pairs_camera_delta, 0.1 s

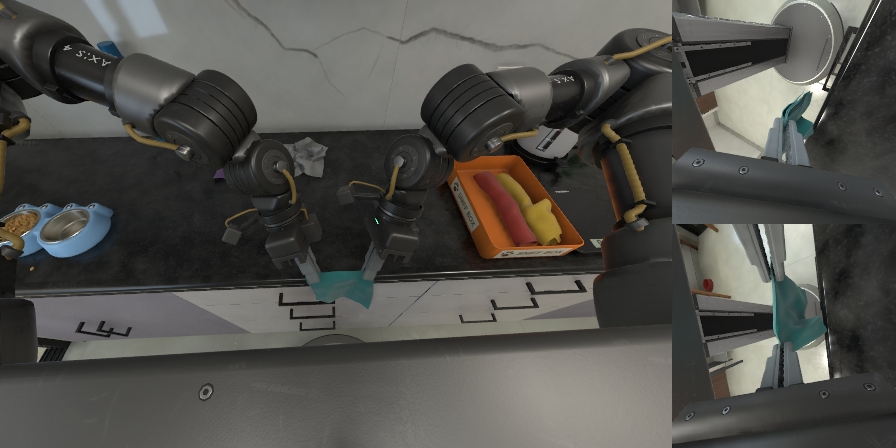R 61 88 418, -27 83 49, -11 -53 84, 3. L -42 92 416, 31 81 50, 1 -53 85, 6. Base. Head -3 56. Camera 521, 0 -56 -83

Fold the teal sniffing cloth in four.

R: position x=+0 y=+14 z=-2 rotation rx=-2.0 ry=+0.4 rz=-0.3 grip=-3 | L: position x=+1 y=+14 z=-2 rotation rx=-2.0 ry=+0.3 rz=+0.4 grip=+1 | base forward=+0 left=+0 turn_left=+0.0
